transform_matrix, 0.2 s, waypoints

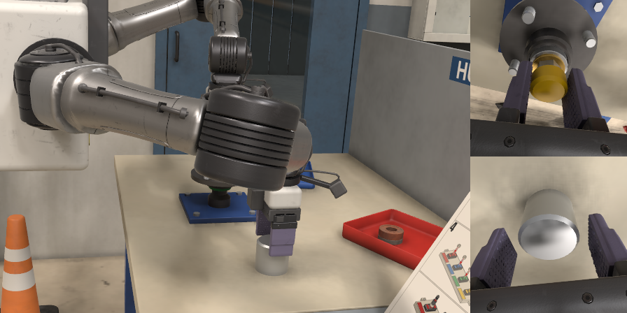R 391 -254 57, 0 1 -100, 0 -100 -1, 73. L 358 27 155, 0 0 -100, 17 -99 0, 33. Base. Camera 89 -1163 471, 23 93 -28, 97 -23 6
right matrix: 1.000 -0.003 0.000 0.391 -0.003 -1.000 0.006 -0.254 0.000 -0.006 -1.000 0.057; gripper: 0.073
left matrix: 0.986 0.169 0.002 0.358 0.169 -0.986 0.001 0.027 0.002 -0.001 -1.000 0.155; gripper: 0.033
base: 0.000 0.000 0.000

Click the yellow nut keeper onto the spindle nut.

right matrix: 1.000 -0.003 0.001 0.391 -0.003 -1.000 0.006 -0.254 0.001 -0.006 -1.000 0.037
left matrix: 0.998 0.065 0.002 0.356 0.065 -0.998 0.001 0.027 0.002 -0.001 -1.000 0.151; gripper: 0.000
